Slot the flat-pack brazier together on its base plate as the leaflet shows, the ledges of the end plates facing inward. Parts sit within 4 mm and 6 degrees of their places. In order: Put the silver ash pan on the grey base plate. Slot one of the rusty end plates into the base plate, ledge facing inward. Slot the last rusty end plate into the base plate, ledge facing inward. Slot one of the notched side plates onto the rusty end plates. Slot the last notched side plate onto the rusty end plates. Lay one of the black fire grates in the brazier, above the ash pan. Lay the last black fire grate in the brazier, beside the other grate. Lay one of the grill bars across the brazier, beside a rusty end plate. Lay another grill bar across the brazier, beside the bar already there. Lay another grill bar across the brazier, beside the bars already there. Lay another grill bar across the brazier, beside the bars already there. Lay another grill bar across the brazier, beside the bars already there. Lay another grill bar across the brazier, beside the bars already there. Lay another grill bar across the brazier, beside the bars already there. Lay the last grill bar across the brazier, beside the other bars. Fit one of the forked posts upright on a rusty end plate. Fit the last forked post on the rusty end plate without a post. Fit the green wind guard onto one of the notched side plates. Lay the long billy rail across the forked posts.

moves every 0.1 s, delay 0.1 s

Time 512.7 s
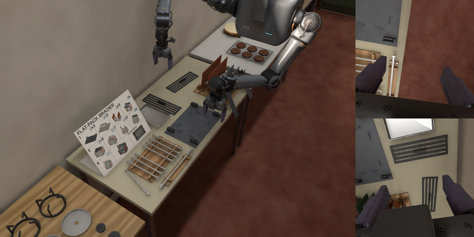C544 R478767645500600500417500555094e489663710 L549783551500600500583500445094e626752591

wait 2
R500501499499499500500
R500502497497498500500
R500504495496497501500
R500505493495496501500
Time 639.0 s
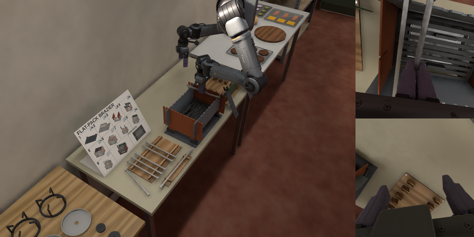C544 R510789690500600500472500596094e597736713 L537794617500600500445500416007e595726551

hold
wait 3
L500504499
L500508499499501500500
L500509499
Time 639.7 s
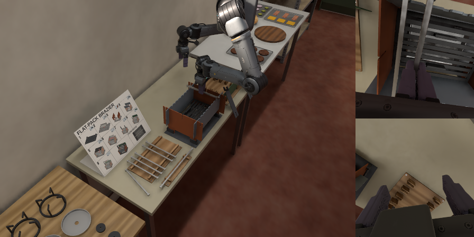C544 R510789690500600500472500596094e597736713 L537795617500600500445500416007e595726550

L499510500
L500511500
L500510500
L501506500
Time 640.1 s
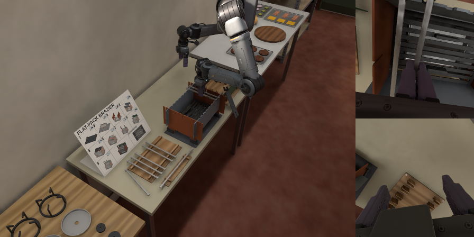C544 R510789690500600500472500596094e597736713 L537800617500600499445499417007e591727548

hold
L500500500
hold
L499500500500500500515
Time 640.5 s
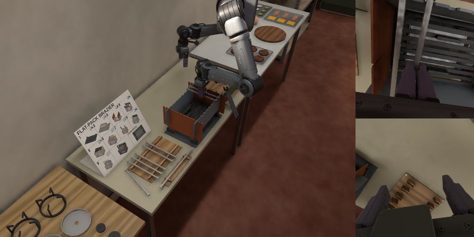C544 R510789690500600500472500596094e597736713 L537801617500600500445500417007e589727547

hold
hold
hold
hold
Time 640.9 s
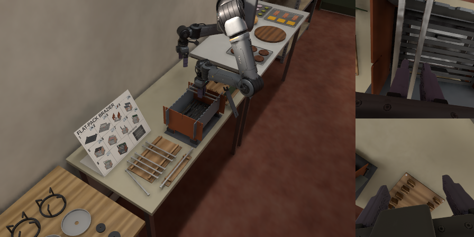C544 R510789690500600500472500596094e597736713 L537801617500600500445500417022e589727547

hold
L499487498
L495475494
L485474482499500500500
L472479468498500501500
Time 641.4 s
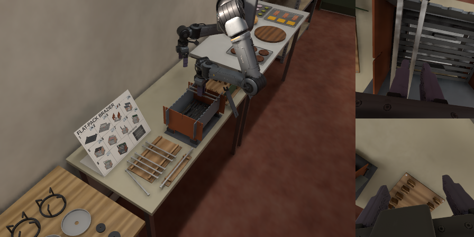C544 R510789690500600500472500596094e597736713 L536796615500600500445500417022e595726551

L467488460497500502500
L465494457496500503500
L464498456496500503500
L463501457497500502500
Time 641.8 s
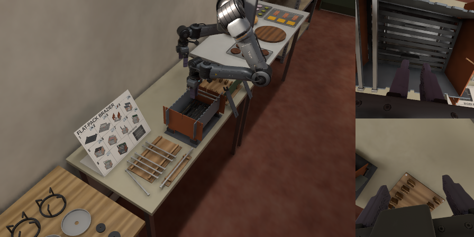C544 R510789690500600500472500596094e597736713 L522789599497600496445495417022e606727568

L463502457497500502500
L463504457496500503500
L463507457496500503500
L463509458496500503500
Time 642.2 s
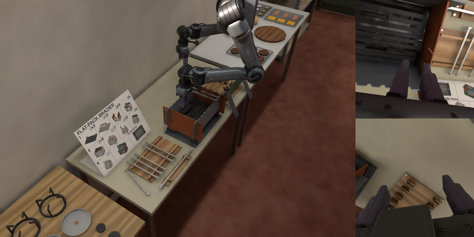C544 R510789690500600500472500596094e597736713 L507791580495599491445490417022e598732581

L464514460496500502500
L466519459496500502500
L469525462497500503500
L472531466497500503500
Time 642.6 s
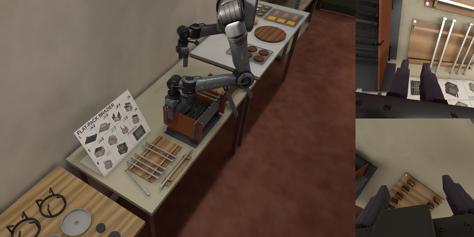C544 R510789690500600500472500596094e597736713 L491797562492599486445484418022e584737575

L476537471497500503500
L479542475497500503500
L485548481497500502500
L489549486497500502500
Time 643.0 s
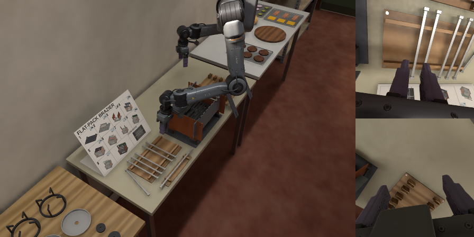C544 R510789690500600500472500596094e597736713 L480813548488598482446478419022e573736560

L494542492498500502500
L498532496
L499517499499500501500
L500505500
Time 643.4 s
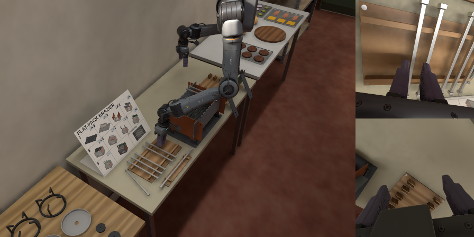C544 R510789690500600500472500596094e597736713 L477832543486597479447475419022e563735554

hold
hold
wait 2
L500500501
L500500502
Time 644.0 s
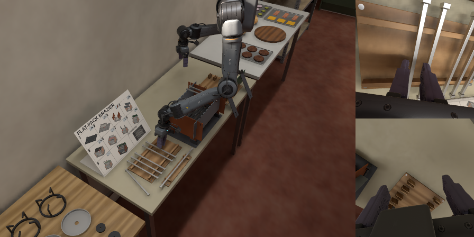C544 R510789690500600500472500596094e597736713 L477833543485596478447474420022e563735554

hold
hold
hold
L499509497501500500500
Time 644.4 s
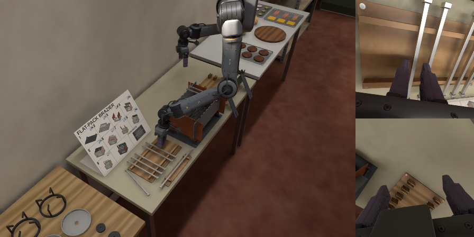C544 R510789690500600500472500596094e597736713 L477833544485596478447474420022e563735554

L498518495
L498519496
L498515497
L499508498
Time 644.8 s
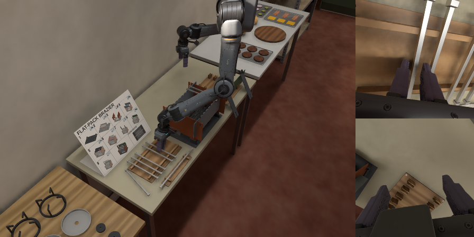C544 R510789690500600500472500596094e597736713 L476840542486597479447475419022e559735555

L500502499
hold
hold
L499500500500500500478
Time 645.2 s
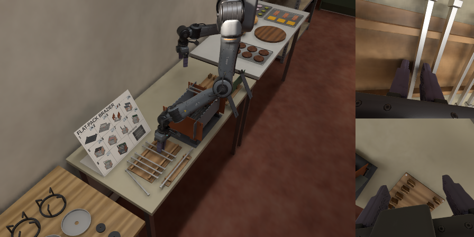C544 R510789690500600500472500596094e597736713 L476841542486597479447474419022e557735556

hold
L500500500
hold
hold
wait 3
